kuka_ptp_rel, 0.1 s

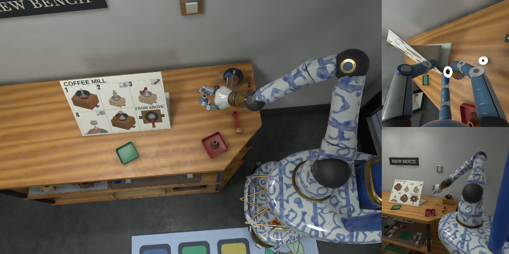R joints -82 -49 -117 130 17 -31 117, 488 -339 176, 77 -33 -55, -51 21 -83, 28, tips 0 -29 147, 16 11 148, -16 9 148. Torso joints 510. Base. Camera 435 215 1294, 8 -34 -94, -100 -8 -6

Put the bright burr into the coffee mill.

PTP_REL {A1 4.14, A2 1.75, A3 0.03, A4 -1.37, A5 -1.90, A6 6.25, A7 0.46}
GRIP(13.2)
